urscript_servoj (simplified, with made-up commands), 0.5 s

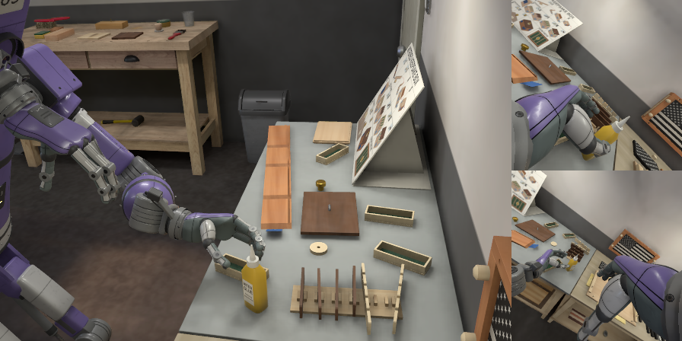R joints 117 59 -43 130 -97 111 -119, 416 -213 1159, 0 0 -100, 100 0 0, 96, tips 15 -12 123, 21 106 124, 4 106 125, -13 107 122. L joints 66 11 -58 98 -28 -62 144, 624 -80 950, 68 -69 -26, -71 -70 0, 58, tips 15 -10 124, 21 -83 126, 4 -84 125, -12 -84 122. Torso joints 400. Base. Camera 841 -786 1507, -22 86 -46, 97 21 -6
right: servoj([2.0487, 1.0356, -0.7523, 2.2628, -1.6901, 1.9407, -2.0714])
right: rq_move(0)
right: set_thumb([0.015, -0.012, 0.123])
right: set_index([0.021, 0.106, 0.124])
right: set_middle([0.004, 0.106, 0.125])
right: set_ring([-0.013, 0.107, 0.122])
left: servoj([1.1496, 0.1903, -1.0191, 1.7070, -0.4842, -1.0888, 2.5145])
left: rq_move(101)
left: set_thumb([0.015, -0.010, 0.124])
left: set_index([0.021, -0.083, 0.126])
left: set_middle([0.004, -0.084, 0.125])
left: set_ring([-0.012, -0.084, 0.122])
set_torso([0.400])
set_base([0.000, 0.000, 0.0000])

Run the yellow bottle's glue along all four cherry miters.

right: servoj([2.0475, 1.0380, -0.7512, 2.2627, -1.6894, 1.9392, -2.0729])
left: servoj([1.1401, 0.0822, -1.0173, 1.6170, -0.5989, -1.1844, 2.5539])
